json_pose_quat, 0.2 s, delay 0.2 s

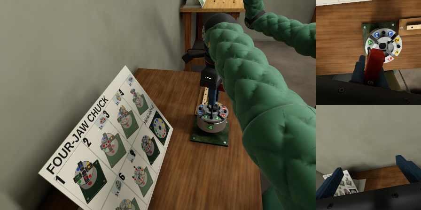R 551 -456 1308, 94 16 -29, 4 -93 -37, 110. L 581 -5 1002, 0 0 -100, -54 -84 0, 15. Camera 712 542 1416, 6 -79 -61, -100 -2 -8
{"right": {"position": [0.551, -0.456, 1.308], "rotation": [0.165, -0.799, 0.091, -0.570], "gripper": 0.110}, "left": {"position": [0.581, -0.005, 1.002], "rotation": [0.000, -0.959, 0.283, 0.001], "gripper": 0.015}}

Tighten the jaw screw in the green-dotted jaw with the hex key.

{"right": {"position": [0.552, -0.456, 1.308], "rotation": [0.165, -0.799, 0.091, -0.571]}, "left": {"position": [0.580, -0.007, 1.001], "rotation": [0.002, -0.985, -0.175, 0.001], "gripper": 0.000}}
